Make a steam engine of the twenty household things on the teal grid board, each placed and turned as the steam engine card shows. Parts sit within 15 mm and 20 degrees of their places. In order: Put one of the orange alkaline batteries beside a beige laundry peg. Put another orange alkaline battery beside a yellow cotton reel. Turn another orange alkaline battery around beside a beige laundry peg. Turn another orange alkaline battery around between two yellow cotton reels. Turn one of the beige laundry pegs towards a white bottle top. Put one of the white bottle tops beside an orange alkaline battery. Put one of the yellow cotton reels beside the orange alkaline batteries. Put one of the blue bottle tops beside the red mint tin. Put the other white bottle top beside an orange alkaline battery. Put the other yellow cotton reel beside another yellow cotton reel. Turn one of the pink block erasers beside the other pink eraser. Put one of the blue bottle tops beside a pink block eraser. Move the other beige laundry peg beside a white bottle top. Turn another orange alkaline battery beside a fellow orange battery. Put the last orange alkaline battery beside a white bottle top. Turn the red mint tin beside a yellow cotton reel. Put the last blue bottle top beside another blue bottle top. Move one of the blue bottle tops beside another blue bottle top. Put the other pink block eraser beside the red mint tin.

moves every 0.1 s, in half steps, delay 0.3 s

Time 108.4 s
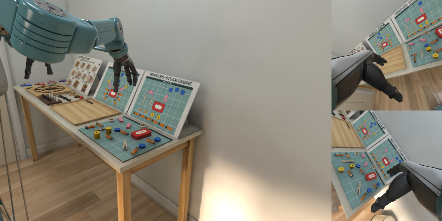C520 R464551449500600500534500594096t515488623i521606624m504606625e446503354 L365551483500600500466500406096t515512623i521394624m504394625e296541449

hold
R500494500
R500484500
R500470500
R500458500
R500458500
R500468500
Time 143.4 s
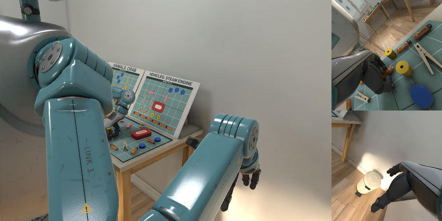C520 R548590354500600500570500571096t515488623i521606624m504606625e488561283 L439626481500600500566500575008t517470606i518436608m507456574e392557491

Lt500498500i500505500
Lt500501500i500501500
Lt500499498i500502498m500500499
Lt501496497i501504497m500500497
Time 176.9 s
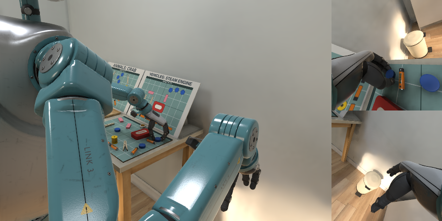C520 R548590354500600500570500571096t515488623i521606624m504606625e488561283 L496621482500600500400500499022t515472624i524434625m506435624e402556489

L501464502t501492498i499505499m501503499
L501466514t501493498
L505472528
L505494535
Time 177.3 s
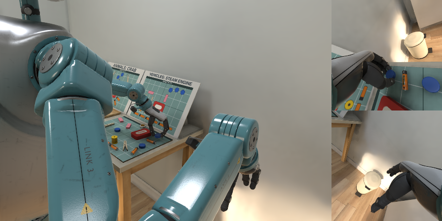C520 R548590354500600500570500571096t515488623i521606624m504606625e488561283 L496615482500600500400500499023t515473624i524434625m506435625e401553491

L504514533
L501516519
hold
hold
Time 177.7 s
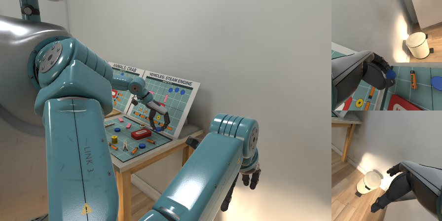C520 R548590354500600500570500571096t515488623i521606624m504606625e488561283 L497610487500600500400500499023t515473624i524434625m507435625e402551492

L501516502
L501530502
L500536500
L500534500
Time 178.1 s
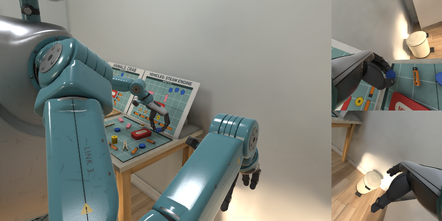C520 R548590354500600500570500571096t515488623i521606624m504606625e488561283 L497611489500600500400500499023t515473624i524434625m507435625e402551492

L500526500
L500516500t500493499i500504499m500502499
L499510498t500498500i500501500m500501500
Lt500501500i500499500m500499500
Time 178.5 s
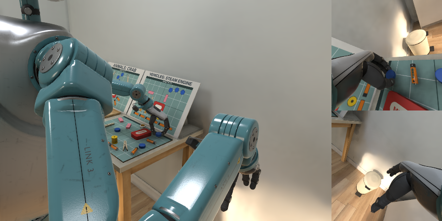C520 R548590354500600500570500571096t515488623i521606624m504606625e488561283 L497618489500600500400500499023t515474624i524434625m507435625e403554490

L500502500t500501500i500498500m500499500
Lt500502500i500498500m500498500
Lt500502500i500497500m500497500
Lt500504500i500495500m500496500
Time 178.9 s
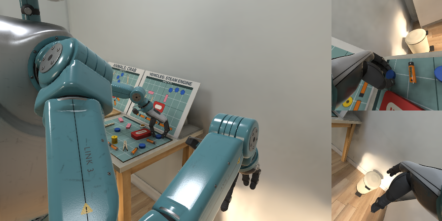C520 R548590354500600500570500571096t515488623i521606624m504606625e488561283 L497621489500600500400500499025t515474624i524433626m507435625e403555489

Li499495500
Lt500501500i499495500
L500498500
L500488500i500497500
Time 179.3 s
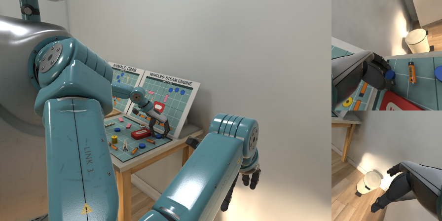C520 R548590354500600500570500571096t515488623i521606624m504606625e488561283 L497621489500600500400500499030t515477624i524431625m507432625e403555489

L501474502m500498500
L500462500t500501500i501500500e494478513
L497456503t500503500i501499500m500495500
L486456519500504500500t500504500i501498500
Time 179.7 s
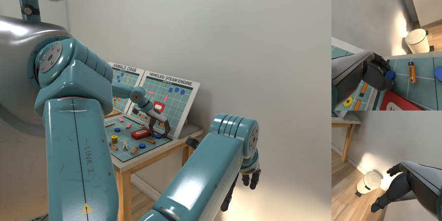C520 R548590354500600500570500571096t515488623i521606624m504606625e488561283 L497620489500600500400500499034t515478624i523426625m507430625e403555489

L472466537500510500500
L453480560500516500500i500499500
L440494576498520501500
L432500583498522501500
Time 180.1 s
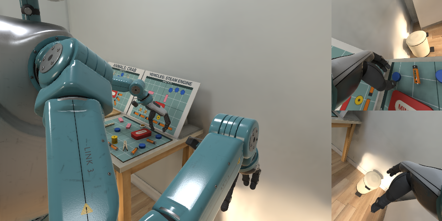C520 R548590354500600500570500571096t515488623i521606624m504606625e488561283 L496612490500600500400500499038t515480624i524426625m507427625e401550492

L433502581500524500500
L447500566500520500500
L463500547500514500500
L480500525
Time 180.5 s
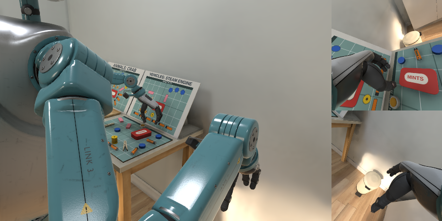C520 R548590354500600500570500571096t515488623i521606624m504606625e488561283 L486609503500600500401500511042t515482624i524424625m507425625e392548496

L493500509500502500500
hold
hold
L500520500
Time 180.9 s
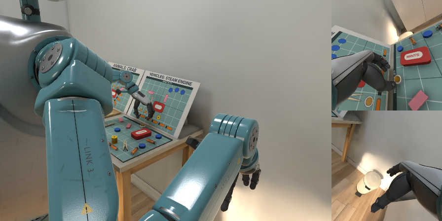C520 R548590354500600500570500571096t515488623i521606624m504606625e488561283 L475609516500600500403500524042t515482624i524424625m507425625e388548496

L500540500
L500550500
L500544500e512514493
L500534500
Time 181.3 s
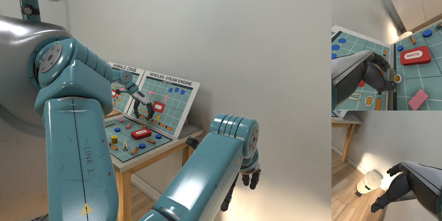C520 R548590354500600500570500571096t515488623i521606624m504606625e488561283 L475610517500600500403500524042t515482624i524424625m507425625e389549496

L501520502t500497500i500502500m500502500
L500512500t500495500i500508500m500504500
L500506500i500510500m500504500
Lt500496500i500504500m500504500
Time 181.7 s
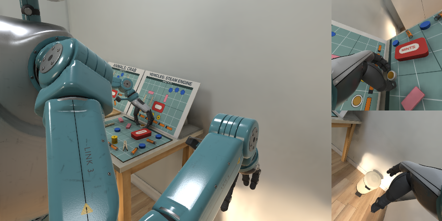C520 R548590354500600500570500571096t515488623i521606624m504606625e488561283 L475619517500600500403500524042t515482624i524424625m507425625e391552494

Lt500496500i500503500m500504500
Lm500504500
Lt500496500i500502500m500504500
Lt500495500
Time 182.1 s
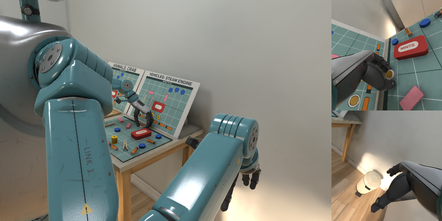C520 R548590354500600500570500571096t515488623i521606624m504606625e488561283 L475621517500600500403500524033t515479624i524432625m507429625e392553494

Lt501495499i500502500
Lt501485496i499507498m499505498
L500496500t502477493i498511497m499509496
L500486500t502482495m499508497
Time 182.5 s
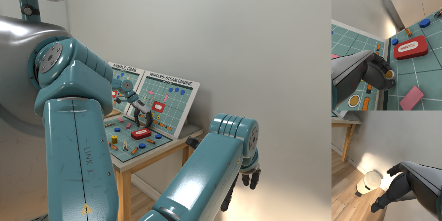C520 R548590354500600500570500571096t515488623i521606624m504606625e488561283 L475621517500600500403500524028t515477625i524434625m507434625e392553494

L500476500t502486497i499510498m500505499
L500470500t502492499i499507498m500502500
L500466500t502492499
L498464501t501494499i499505499m500501500
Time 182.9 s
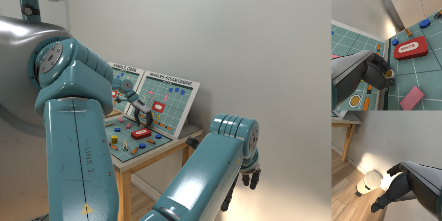C520 R548590354500600500570500571096t515488623i521606624m504606625e488561283 L475620517500600500403500524022t514472623i524434625m506436624e391552494

L492466497t501495499i499504499
L484470493t501496499i499503499m501500500
L471482486t501497499m500499500
L455494479t501498499i500503499
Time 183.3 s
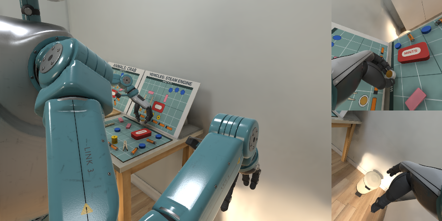C520 R548590354500600500570500571096t515488623i521606624m504606625e488561283 L475613516500600500403500524023t515474624i524434625m506436625e389549496

L441500472
L431500467t501493499i500505499m500502499e423484503
L421500465t501489498i499507499m500504499
L415502461t501484497i498509498m500506498
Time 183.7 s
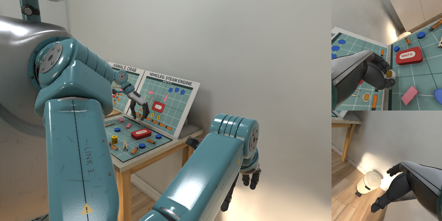C520 R548590354500600500570500571096t515488623i521606624m504606625e488561283 L470609514500600500403500524025t515474624i524434625m506435625e380547497

L413502460t501486496
L415500459t501488498i499508498
L420500461t502492498i499507498m500503499
L426502465t502494499i499506499m500502500
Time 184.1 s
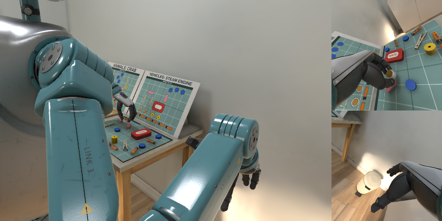C520 R548590354500600500570500571096t515488623i521606624m504606625e488561283 L452609506500600500403500524023t515473624i524434626m506436625e362544496

L437506471t501496499i499505499m500501500
L449510475t501497499i499504499
L463514483t501497500m501500500
L477514490t501498500i500503499
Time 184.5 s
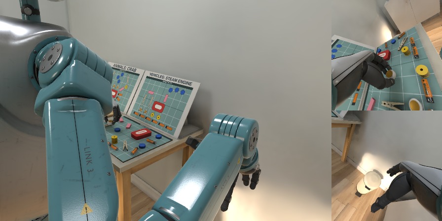C520 R548590354500600500570500571096t515488623i521606624m504606625e488561283 L435609497501600500403500524023t515474624i524434626m506436625e345537492

L490508496m500499500
hold
hold
L500516500i499502500
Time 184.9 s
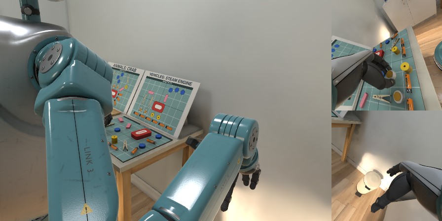C520 R548590354500600500570500571096t515488623i521606624m504606625e488561283 L426611493500600500403500524025t515475625i524435625m507436625e339534489

L500530500
L500536500
L500536500
L500526500t500498499
